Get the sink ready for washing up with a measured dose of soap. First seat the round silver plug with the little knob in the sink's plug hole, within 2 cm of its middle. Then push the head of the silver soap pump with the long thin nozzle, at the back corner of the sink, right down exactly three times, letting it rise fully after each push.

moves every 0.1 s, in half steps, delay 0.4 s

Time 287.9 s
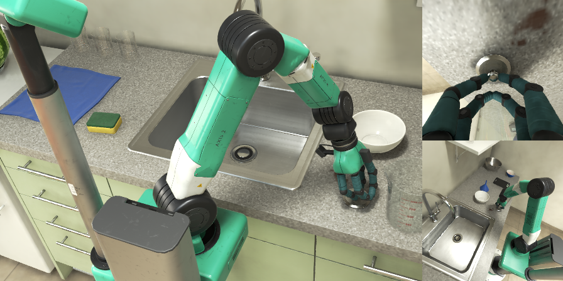C541 R567742465530593478560500580015t518486646i518517646m482505646r482495646e505625459

R500442500
R500450500
R500464500
R500482500
hold
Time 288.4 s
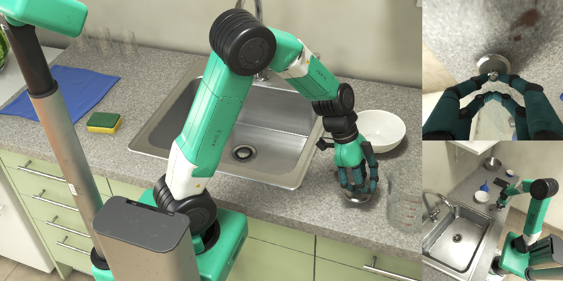C541 R567735465530593478560500580015t518486646i518517646m482505646r482495646e500623457

hold
R493494512500496500500
R483486523500488500500
R468484542500478500500
R457486556500468500500
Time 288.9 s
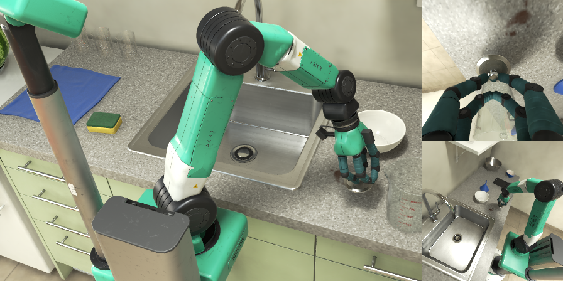C541 R567727465530593478560500580015t518486646i518517646m482505646r482495646e495620455

R452488568500462500500
R450488571500458500500
R452492572500458502500
R454494570500458502500
R458496570500458500500
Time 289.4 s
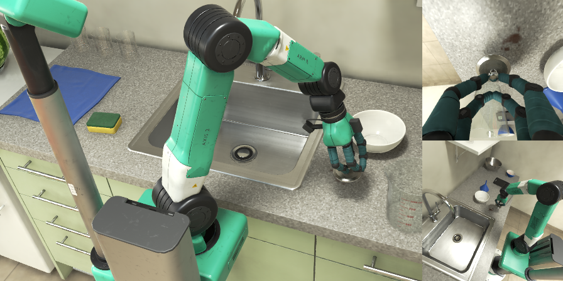C541 R561724474534593483546500589015t518486646i518517646m482505646r482495646e490619456

R460496568502458500500
R462498568502458502500
R464500568500458502500
R466502570500458500500
R466504572502458500500
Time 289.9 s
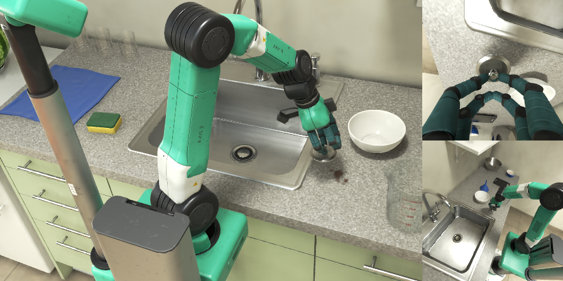C541 R550722492538592495511500599015t518486646i518517646m482505646r482495646e482617457

R468506572502458500500
R470508574500458502500
R474514577500458502500
R478520581502456500500
R480532581502456500500
